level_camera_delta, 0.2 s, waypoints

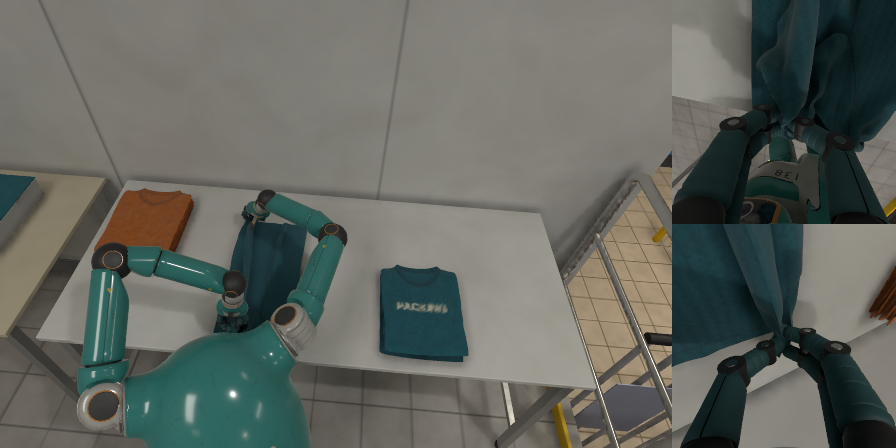R -285 1277 1170, -38 83 40, -90 -44 6, 0, tips 0 -7 147, 12 7 147, -12 5 147. L -279 1231 672, -16 99 2, 99 16 2, 0, tips 0 9 146, 12 -4 147, -12 -4 147. Base. Camera 1332, 3 74 67, 100 -4 0

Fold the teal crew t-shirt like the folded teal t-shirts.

R493495500499501496500t500519490i500486494m500487494 L479486502499504497500t500470481i500525486m500524486 B500500500
